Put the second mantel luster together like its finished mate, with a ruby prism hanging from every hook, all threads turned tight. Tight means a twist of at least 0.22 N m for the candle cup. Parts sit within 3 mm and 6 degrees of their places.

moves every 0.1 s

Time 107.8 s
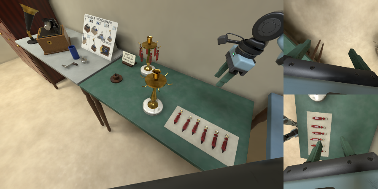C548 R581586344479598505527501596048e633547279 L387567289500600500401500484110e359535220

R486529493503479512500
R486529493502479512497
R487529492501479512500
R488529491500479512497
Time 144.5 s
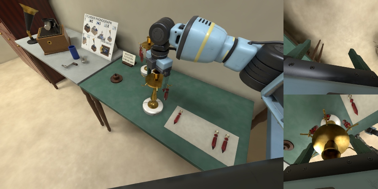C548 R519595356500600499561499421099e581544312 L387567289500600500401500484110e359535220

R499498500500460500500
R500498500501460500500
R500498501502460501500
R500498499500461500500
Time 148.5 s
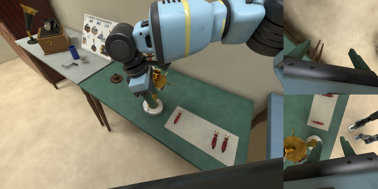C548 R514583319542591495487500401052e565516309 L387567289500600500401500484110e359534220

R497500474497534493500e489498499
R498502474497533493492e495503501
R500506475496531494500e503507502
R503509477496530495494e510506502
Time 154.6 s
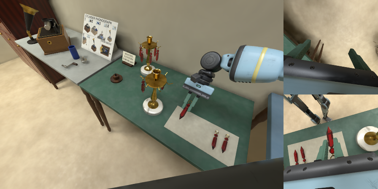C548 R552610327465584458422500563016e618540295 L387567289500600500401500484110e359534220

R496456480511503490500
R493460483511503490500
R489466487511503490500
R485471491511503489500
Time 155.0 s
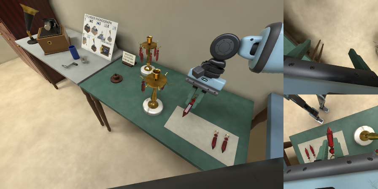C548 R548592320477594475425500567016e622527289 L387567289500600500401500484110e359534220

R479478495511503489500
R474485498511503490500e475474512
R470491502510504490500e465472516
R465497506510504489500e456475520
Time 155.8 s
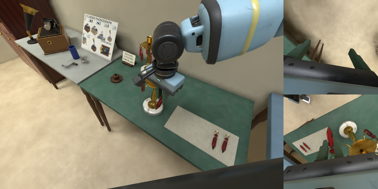C548 R518587324510599508433501574016e585509304 L387567289500600500401500484110e359534220

R460510513509503491500e437497508
R467508510508503492500
R477505507505502495500
R487504504503501497500
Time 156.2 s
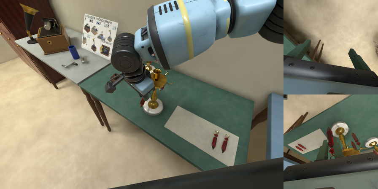C548 R504591329522596518436500577016e562509306 L387567289500600500401500484110e359534220

R495501502
hold
hold
hold
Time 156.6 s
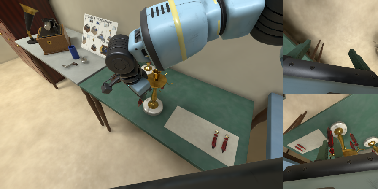C548 R502591329523595520436500577016e560510306 L387567289500600500401500484110e359534220

R499502502
R498504505
R496508509
R493511512500499499500
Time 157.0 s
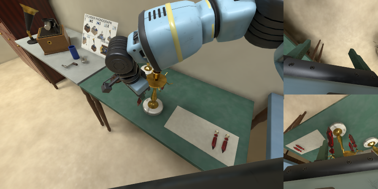C548 R501594332524595520436500577016e558511306 L387567289500600500401500484110e359534220

R492514515
R492514516
R495514515
R498512512
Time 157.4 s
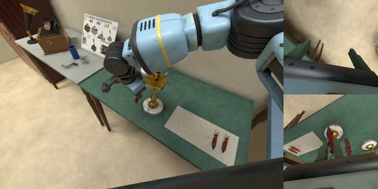C548 R498600338524595520435501576016e554517308 L387567289500600500401500484110e359534220

R503509510
R506507507501500500500
R507506507502500499500
R507506506503500497500e496498499
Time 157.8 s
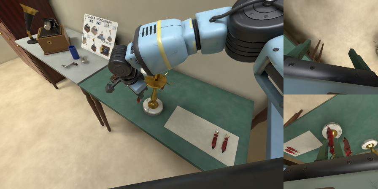C548 R500603341525595521435500576016e554520309 L387567289500600500401500484110e359534220

R507506506505500494500
R507505506506500492500
R506505505506500492500
R505504504506500493500
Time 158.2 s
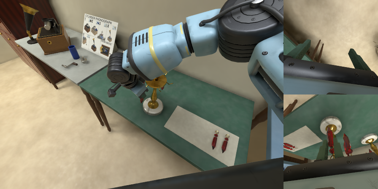C548 R504605344536589530435501576016e550520308 L387567289500600500401500484110e359534220

R504503503504500495500
R502501502502500497500
R501501501501500499500
hold
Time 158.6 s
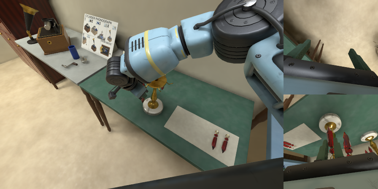C548 R504606345539586532435500576016e547520307 L387567289500600500401500484110e359534220

hold
hold
R500500499500500500515
hold
hold
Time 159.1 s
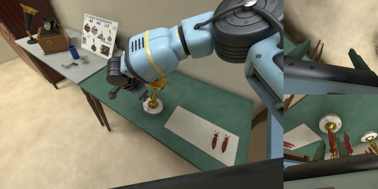C548 R504606345539586532435500576031e547520307 L387567289500600500401500484110e359534220

hold
R499499499
R497497498
R493494494
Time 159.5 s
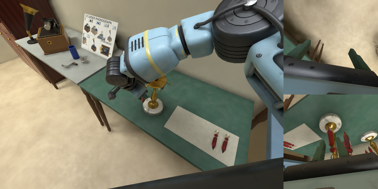C548 R504605344539586532435500576031e547520307 L387567289500600500401500484110e359534220

R489490491
R491488486499500501500
R497488482498499502500
R508491477496498504500
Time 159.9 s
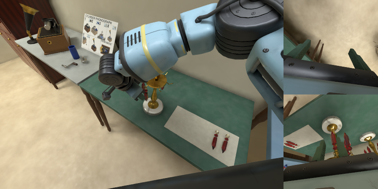C548 R501600338537587531435500576031e547516306 L387567289500600500401500484110e359534220

R521495472494497507500e535485501
R532499469492497509500e549484500
R538501467491497510500
R540502467490497510500
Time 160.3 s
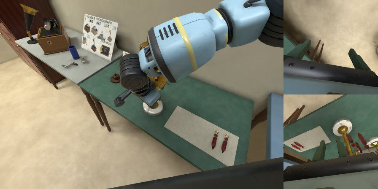C548 R513600325525594523431500573031e567511306 L387567289500600500401500484110e359534220

R540502468490496510500
R540504470490496510500
R541507474490497509500e560510485
R541510478489497509500e561512480
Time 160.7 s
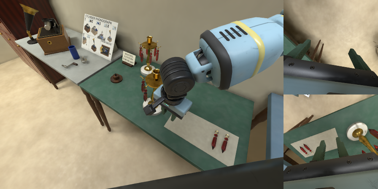C548 R531602313509599510427500569031e595513302 L387567289500600500401500484110e359534220

R540512482489496509500e563526477
R540515486490496509500e562537473
R541518490490496509500e557540468
R542521495490496509500e550537463
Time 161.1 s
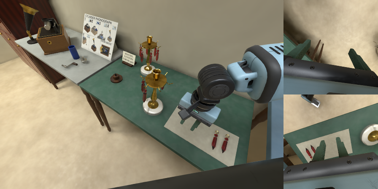C548 R546607306496600496424500565031e621526290 L387567289500600500401500484110e359534220

R543524498489497508500
R542525500489496508500
R542526502489496508500e522527472
R543526503490496508500e516523477
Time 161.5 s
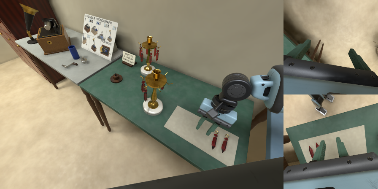C548 R568619306483596477420500560031e636540276 L387567290500600500401500484110e359534220

R543527503490496508500e509514486
R540525502490496507500
R535520502491497506500
R527516502493497505500
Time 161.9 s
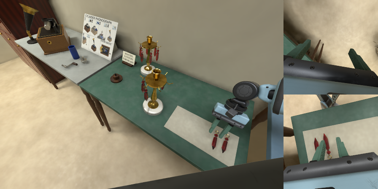C548 R586629306474589462417500556031e639545271 L387566289500600500401500484110e359534220

R518511501496498503500
R510506501498499501500
hold
hold
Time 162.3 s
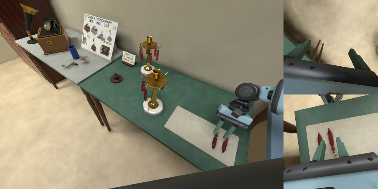C548 R591633306472586457416500555031e638546272 L387567289500600500401500484110e359534220

hold
R500504500
R500510500
R501516499
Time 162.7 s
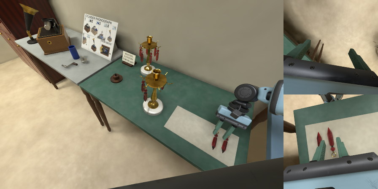C548 R591635306472586457416500554031e638547272 L387567289500600500401500484110e359534220

R501519499500499500500
R501518500
R500516500
R500511500
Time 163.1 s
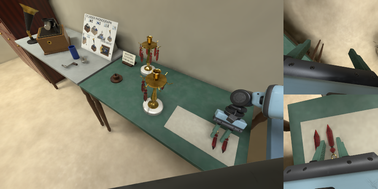C548 R591643306472586457416500554031e636549275 L387567289500600500401500484110e359534220

R500506500
R500503501
hold
R500500500
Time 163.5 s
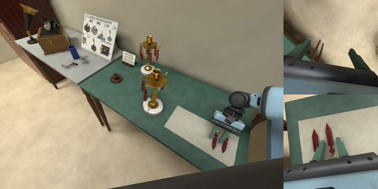C548 R591644306472586457416500554031e635550276 L387567289500600500401500484110e359534220

R500500500500500499481
hold
hold
hold
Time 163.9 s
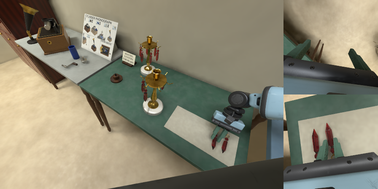C548 R591644306473586457416500553016e635550276 L387567289500600500401500484110e359534220

hold
hold
R501494499
R501488500
R499481502501498500500
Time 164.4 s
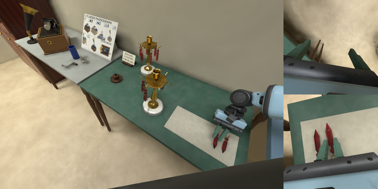C548 R591641306473586457415500553016e636549275 L387567289500600500401500484110e359534220

R497475504503494499500
R494475511507488496500
R489479517510482494500
R486481520513479495500
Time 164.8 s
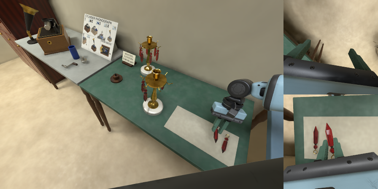C548 R589632311485591462408500538016e636545276 L387567289500600500401500484110e359534220

R486481522515478496500
R485481523515477497500
R484481524515477498500
R483480524516477499500
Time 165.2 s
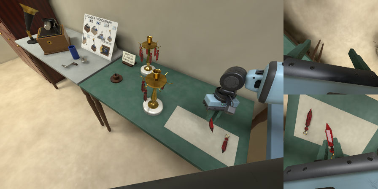C548 R582623321499598481400500505016e633542280 L387567289500600500401500484110e359534220

R483480524516477501500
R482480524516477503500e497491503
R482480523515477504500
R481479523515477505500
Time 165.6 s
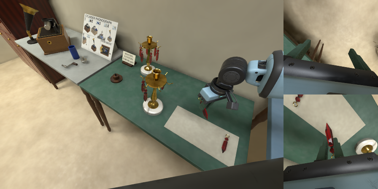C548 R573613333497600507406500465016e632538281 L387567289500600500401500484110e359534220

R480479523514478506500
R480479523514478508500
R480479523513477509500
R479479522512477510500
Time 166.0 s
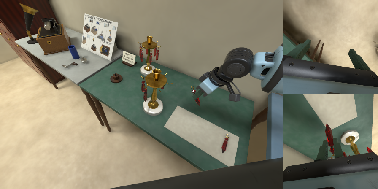C548 R565605342482596522421499438016e632538280 L387567289500600500401500484110e359534220

R478478521511477511500e500499500
R478478521511477512500e498498502
R479478520510478512500
R481480517508480511500
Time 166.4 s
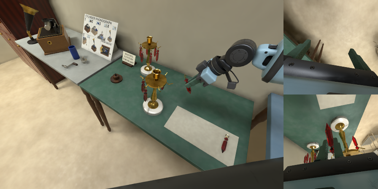C548 R554595352455586525450500413016e631538281 L387567289500600500401500484110e359534220

R483484514505482510500
R488487510504487508500
R493492506502492505500
R497497502501497502500
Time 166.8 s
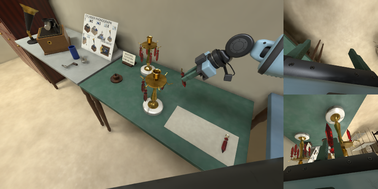C548 R550590356443579521465499406016e629540284 L387567289500600500401500484110e359534220

R499499500
hold
hold
R499502498
R498505496
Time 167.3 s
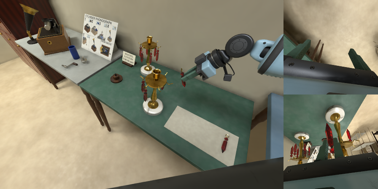C548 R549590355443579521466500406016e629540284 L387567289500600500401500484110e359534220

R496510492500500501500
R494514489
R492518487501501501500
R491519487
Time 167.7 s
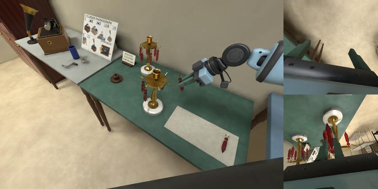C548 R547596351442578522465500406016e630542283 L387567289500600500401500484110e359534220

R491517489
R491514494
R490511499e495499506
R491509502
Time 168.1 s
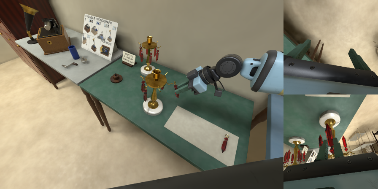C548 R543603348442578522465500406016e629543284 L387567289500600500401500484110e359534220

R491506503501501502500
R491506503502501505500
R492505503503500508500
R492505503503500509500
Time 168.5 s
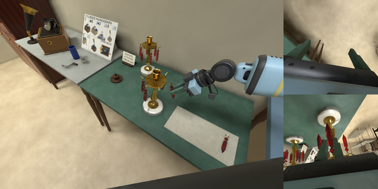C548 R539606350437574524464500407016e628546285 L387567289500600500401500484110e359534220

R493504503503500509500
R494503503503500508500
R496503502502500506500
R498502501502500504500
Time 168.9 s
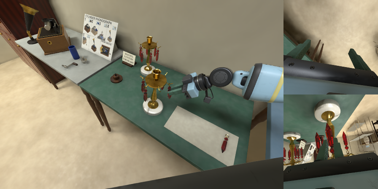C548 R536607351429565527464500407016e629550285 L387567289500600500401500484110e359534220

hold
hold
hold
hold
R499500500500500500515
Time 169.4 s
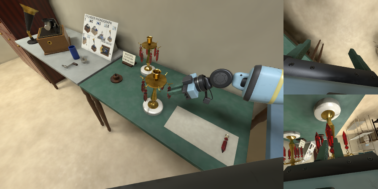C548 R536608351428563528464500407016e629551284 L387567289500600500401500484110e359534220

hold
hold
hold
R502499499
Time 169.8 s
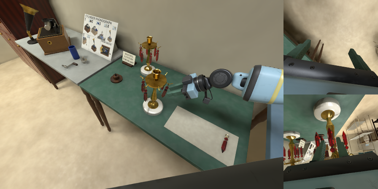C548 R536608351428563528464500407031e629551284 L387567289500600500401500484110e359534220

R504498499
R508496497
R513494495
R518493493499501499500
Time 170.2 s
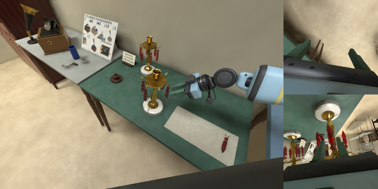C548 R539606349428563528464500407031e631550281 L387567289500600500401500484110e359534220

R521494491499503497500
R524497490498506495500
R524503489495510491500
R524509488492514488500
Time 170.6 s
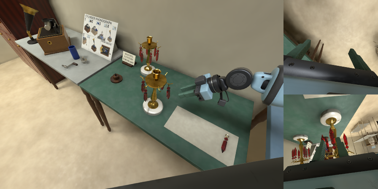C548 R549605345436570531456500410031e636547274 L387567290500600500401500484110e359534220

R525513487491518485500
R525515487489520484500e502490498
R525515487487521485500e499491503
R525514486486521486500e497496505
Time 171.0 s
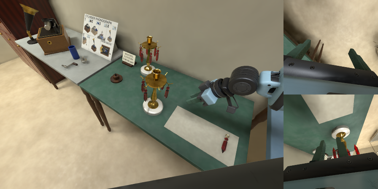C548 R561610339464587533432500427031e638543273 L387567289500600500401500484110e359534220

R525514484485521486500
R525514484484520488500
R524515482483520489500
R523513482482521491500
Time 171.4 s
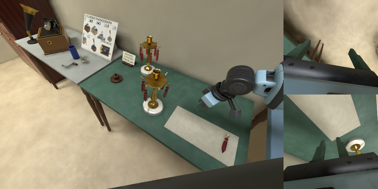C548 R572616332489598519413500452031e636543275 L387567289500600500401500484110e359534220

R523513482481521492500
R522513482481520493500
R521512481481520495500
R520511481481520497500
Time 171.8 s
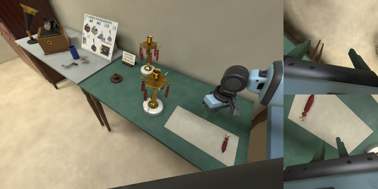C548 R581622324501600492402500482031e634543278 L387567289500600500401500484110e359534220

R519511481480520498500
R519511481480520500500e499503501
R518510482480520501500
R518510482481520503500
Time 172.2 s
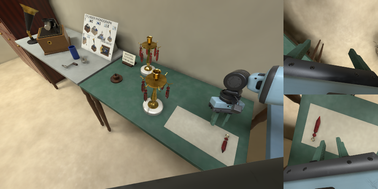C548 R590627315495593463401500513031e634546278 L387567289500600500401500484110e359534220

R517510482481520504500
R516509483481520506500
R515509484482520507500
R515508485483519507500
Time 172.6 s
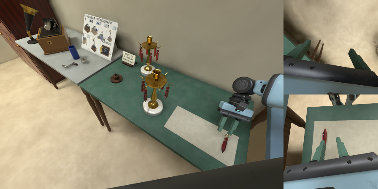C548 R597631308473577443410500543031e635550276 L387567289500600500401500484110e359534220

R513507488486516508500
R509505491490513507500
R506503494494508504500
R503502497497504502500
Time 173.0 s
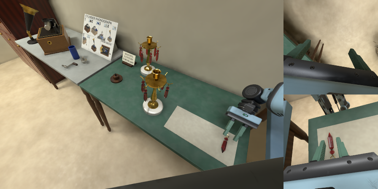C548 R601633303455565439420500559031e636554274 L387567289500600500401500484110e359534220

hold
hold
R500500500500500500500
hold
R500502500
